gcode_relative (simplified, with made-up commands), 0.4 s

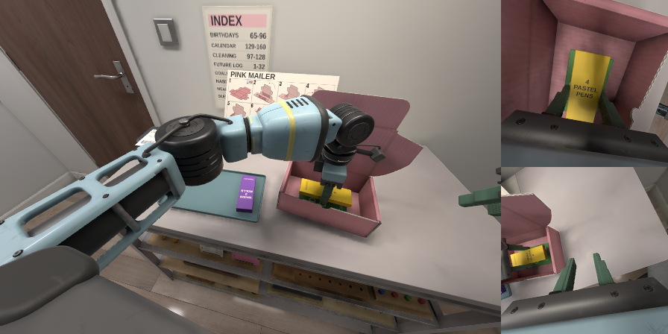R 512 -304 179, 45 5 -89, -6 -100 -8, 33. L 580 -76 52, 2 -8 -100, -100 5 -2, 53. Base. Camera 215 27 426, 70 24 -67, 33 -95 0

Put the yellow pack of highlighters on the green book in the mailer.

T2 G91 G1 X-0.4 Y0.3 Z-17.9 A0.0 B0.0 C0.0 S50.3
